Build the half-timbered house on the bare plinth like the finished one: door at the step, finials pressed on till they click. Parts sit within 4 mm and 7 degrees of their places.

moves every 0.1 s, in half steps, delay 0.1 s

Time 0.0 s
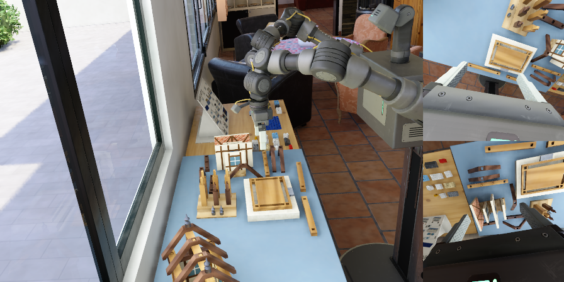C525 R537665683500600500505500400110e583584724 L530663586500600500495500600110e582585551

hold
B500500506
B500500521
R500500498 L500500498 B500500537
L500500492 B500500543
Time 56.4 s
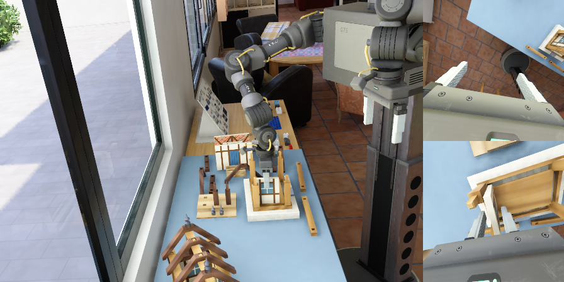C525 R535714594500600500508500600034e517607641 L595613482500600500479500598110e655534473

hold
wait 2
R500500500500500500466
hold
hold
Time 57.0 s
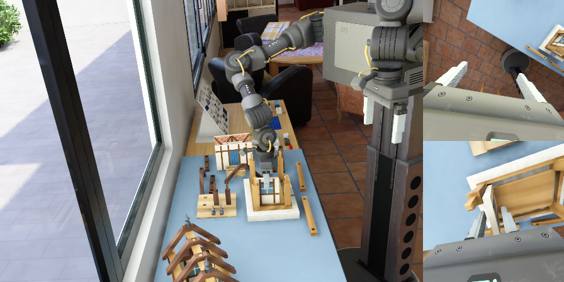C525 R535715595500600499508501600034e517608641 L595613482500600500479500598110e655534473

hold
hold
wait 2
R500496500
R500492500
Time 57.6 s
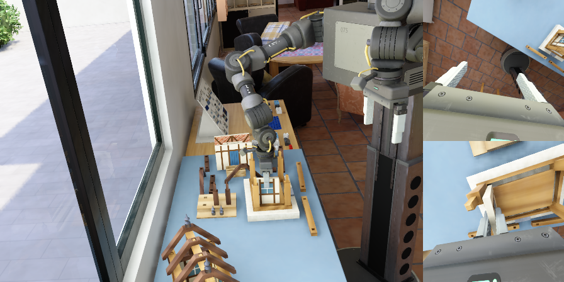C525 R535715595500600500508500600011e517608641 L595613482500600500479500598110e655534473

R504490502
R510492502500498500500
R516496502500496500500
R518498503502492501500
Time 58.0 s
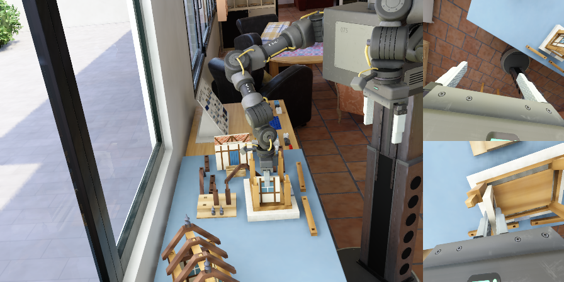C525 R535713595500600499507501600011e517607641 L595613482500600500479500598110e655534473

R516500502502492501500
R510500502500494500500
hold
hold
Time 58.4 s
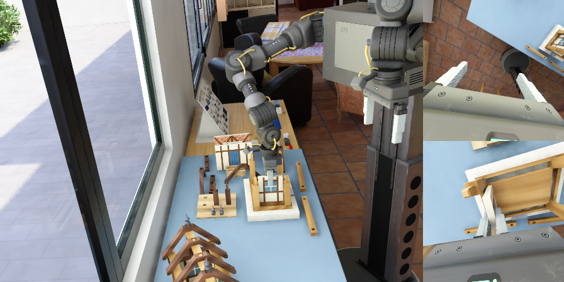C525 R538713595500600500502500600011e517607640 L595613482500600500479500598110e655534473

hold
R500500494500498500500
R501500487501498498500
R501500483
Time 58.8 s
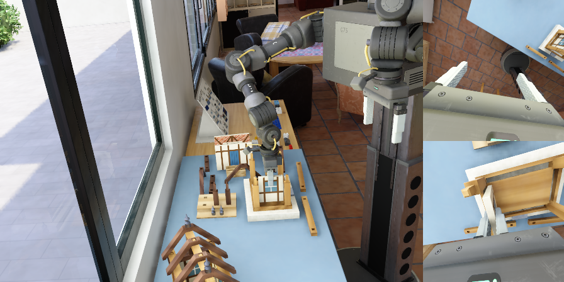C525 R538713595500600500501500600011e517607640 L595613482500600500479500598110e655534473

R500500480
R499502482
R500502485
R500500489
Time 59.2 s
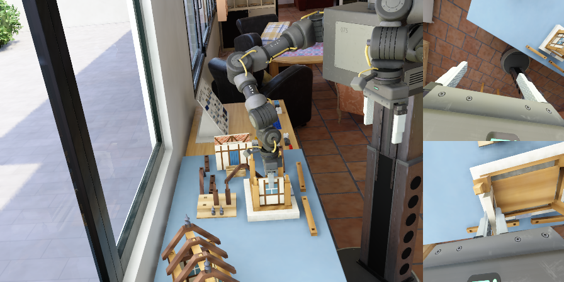C525 R538714591501600500501500600011e518608636 L595613482500600500479500598110e655534473

hold
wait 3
R500502500
R498504499
R500506500
